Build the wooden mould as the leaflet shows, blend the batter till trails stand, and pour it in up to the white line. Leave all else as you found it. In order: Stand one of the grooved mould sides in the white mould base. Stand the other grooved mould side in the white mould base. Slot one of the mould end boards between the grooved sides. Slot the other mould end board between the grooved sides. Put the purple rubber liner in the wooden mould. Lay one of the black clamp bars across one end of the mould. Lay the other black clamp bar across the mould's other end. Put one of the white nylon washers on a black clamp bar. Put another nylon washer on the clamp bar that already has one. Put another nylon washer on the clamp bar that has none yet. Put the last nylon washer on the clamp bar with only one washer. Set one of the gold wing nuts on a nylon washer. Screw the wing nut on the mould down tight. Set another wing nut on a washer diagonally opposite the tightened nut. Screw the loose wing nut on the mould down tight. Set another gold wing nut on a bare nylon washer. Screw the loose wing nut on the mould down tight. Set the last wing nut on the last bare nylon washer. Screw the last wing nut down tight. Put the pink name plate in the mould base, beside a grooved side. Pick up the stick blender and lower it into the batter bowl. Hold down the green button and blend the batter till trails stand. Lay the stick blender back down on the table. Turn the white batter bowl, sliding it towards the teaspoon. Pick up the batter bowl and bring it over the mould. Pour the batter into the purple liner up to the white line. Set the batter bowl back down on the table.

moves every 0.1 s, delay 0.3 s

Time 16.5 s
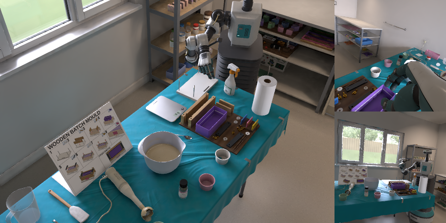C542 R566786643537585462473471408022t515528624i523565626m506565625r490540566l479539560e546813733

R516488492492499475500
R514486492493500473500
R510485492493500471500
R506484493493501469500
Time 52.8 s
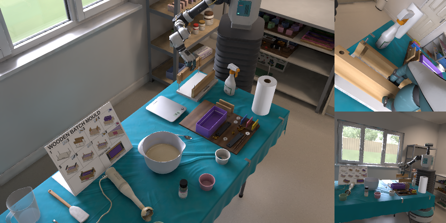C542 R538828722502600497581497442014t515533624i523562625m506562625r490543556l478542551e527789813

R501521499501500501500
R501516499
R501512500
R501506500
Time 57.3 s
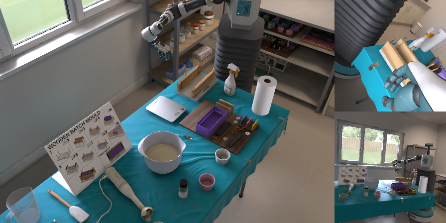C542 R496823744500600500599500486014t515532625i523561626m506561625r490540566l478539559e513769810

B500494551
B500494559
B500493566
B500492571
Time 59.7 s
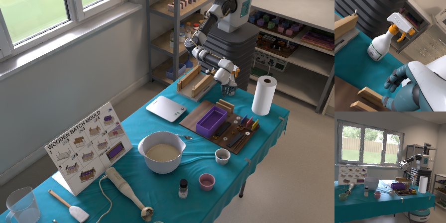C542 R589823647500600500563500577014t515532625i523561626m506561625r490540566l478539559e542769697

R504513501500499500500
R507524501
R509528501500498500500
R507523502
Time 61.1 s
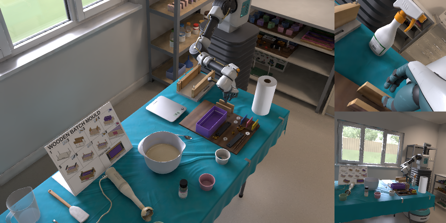C542 R593835647500600500561500579014t515532625i523561626m506561625r490540566l478539559e550780698

R500500501
R501503501
R501509500
R501513500
R500516501
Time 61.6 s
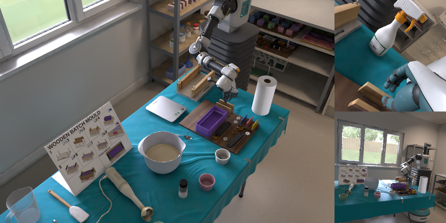C542 R592836647500600500562500579014t515532625i523561626m506561625r490540566l478539559e549780698

R500515502
R500511501
R501506501t500506500i501495500m500495500
R500502500
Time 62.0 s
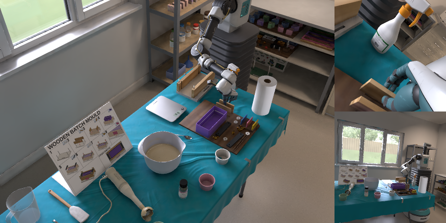C542 R592841647500600500562500579014t515532625i523561626m506561625r490540566l478539559e552783699

Rt500506500i500494500m500495500
Rt500502499i499498499m500500499
Rt501508497i499496498m500498498r500500499l501500499
Rt501513495i499494497m500495497r500500497l501500497
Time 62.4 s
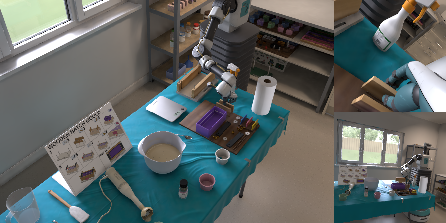C542 R592844647500600500561500579007t515535625i524558626m506558626r490540566l478539559e555785699

R500498501t502516494i499493497m500493497
R500498501t501514495r500500497
Ri498492498r500500497l500500498
Rl501500498
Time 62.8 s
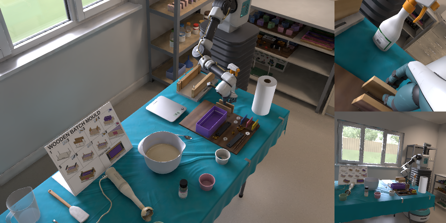C542 R592844647500600500562500579006t515537624i524557625m506558625r490540564l479539558e555785699

R500496501r500500497l501501498
R500494501i498492497m499494498r500500497l500501498
R500488503500498500500
R500481505499495500500r499501497l500500498
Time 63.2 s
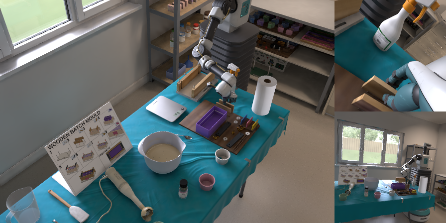C542 R592844647500600500562500579005t515537624i524557626m507558625r491540561l479539555e555785699

R500474508498491500500
R500472512498488500500l500501498
R500475513499487500500
R500482511499490500500t502514495r500502499
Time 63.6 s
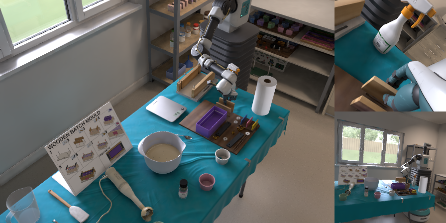C542 R592840648500600499558500581005t515537624i523557626m506558625r490540558l479540553e553783699

R500490507500494500500
R500495504500497500500
hold
hold
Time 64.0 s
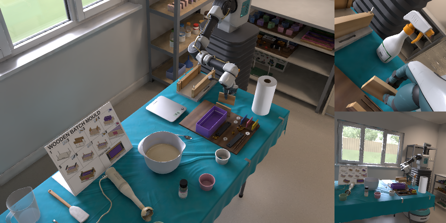C542 R592832652501600497546502589005t515537624i523557626m506558625r490542556l478541551e548779699

hold
R501495501
R501488501e501491500
R500480501e501483501
R500474501e502477501
R500477501e504479502
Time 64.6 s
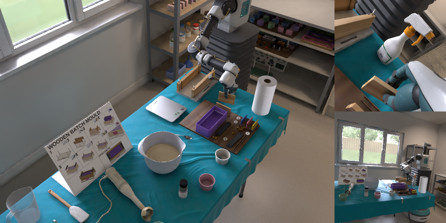C542 R592831652501600498544502590005t515537624i523557626m506558625r490542556l478541551e547778699

R501483501e504485501
Re503493501
hold
hold
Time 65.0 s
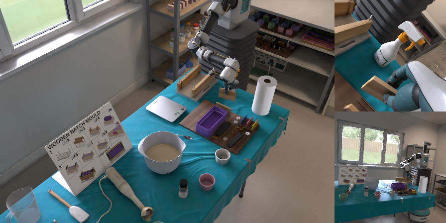C542 R592823652501600497544502590005t515537624i523557626m506558625r490542556l478541551e547771699

R500498501
hold
hold
B494501495
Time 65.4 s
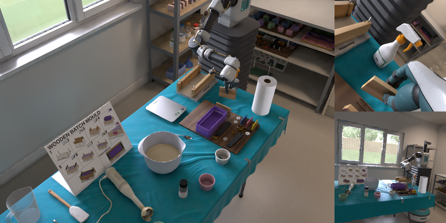C542 R592822652501600498544502590005t515537624i523557626m506558625r490542556l478541551e548769699

B482504484
B466507470
B453510459
B447511454
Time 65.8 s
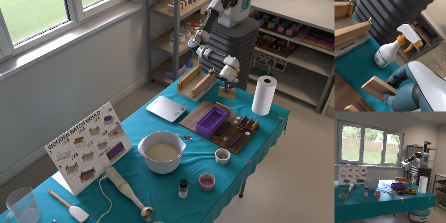C542 R590822653500600498545502589005t515537624i523557626m506558625r490542556l478541551e547769700

B448512455
B455510462
B469507473
B486503487
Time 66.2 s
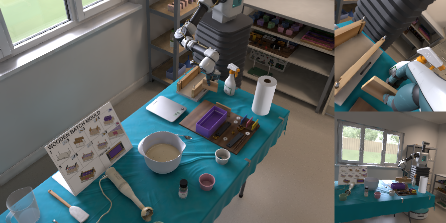C542 R563821675500600497555502584005t515537624i523557626m506558625r490542556l478541551e527768723

hold
hold
hold
hold
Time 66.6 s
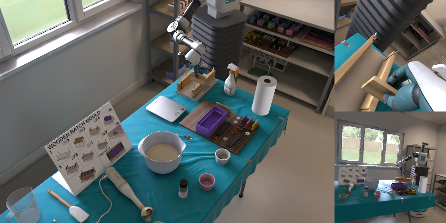C542 R550821690501600497560502580005t515537624i523557626m506558625r490542556l478541551e517770743

hold
hold
hold
hold
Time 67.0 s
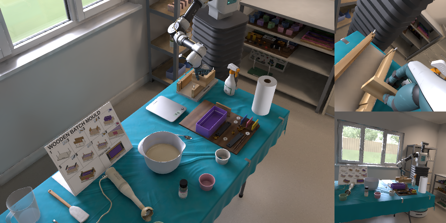C542 R551822687500600498560502580005t515537624i523557626m506558625r490542556l478541551e517769742

hold
hold
R495498502t502513496m500493497l500501500
R487499504
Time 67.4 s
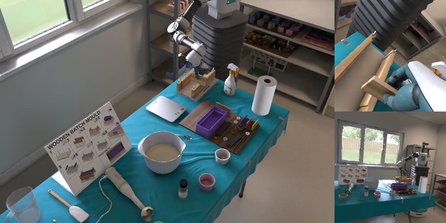C542 R551821688500600497560502580005t515537624i523557626m506558625r490542556l478541551e517769743

R474500506
R465501507500501500500
R463502507
R469504506
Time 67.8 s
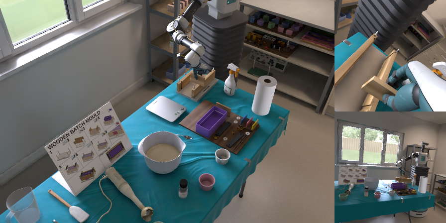C542 R548822688500600497560502580005t515537624i523557626m507557625r490542556l478542551e515768743

R482504505
R492503503
hold
hold
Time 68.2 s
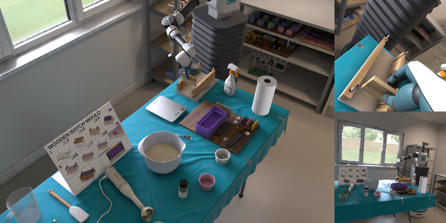C542 R535824690500600498561502579005t515537624i523557626m507557625r490542556l478542551e507759745

hold
hold
hold
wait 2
R502498501
